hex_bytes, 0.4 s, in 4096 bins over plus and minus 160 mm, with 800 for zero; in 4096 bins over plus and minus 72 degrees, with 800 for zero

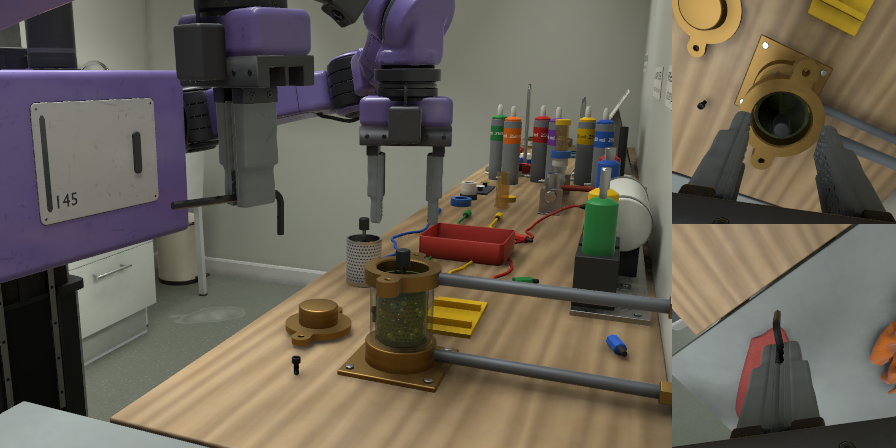R -63 83 486, 2 100 1, 69 -1 -73, 4. L 76 148 719, 1 100 0, 99 -1 -15, 50. Base. Camera 323, 0 22 98, 100 0 0

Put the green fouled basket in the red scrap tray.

800800800800800800FF6788806916800800800AE3800800800
